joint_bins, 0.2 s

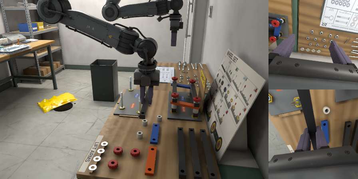R joints -36 1 -3 109 3 -73 89, 202 -239 904, 0 -1 -100, 100 1 0, 19. L joints -24 0 2 125 2 -101 -5, 292 262 1049, 0 0 -100, 0 100 0, 94. Torso joints 697. Base. Camera 298 -998 1267, -17 91 -38, 98 19 -1

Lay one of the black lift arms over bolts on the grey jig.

120 151 85 137 162 130 143 29 128 128 128 128 128 128 128 255 128 128 128 128
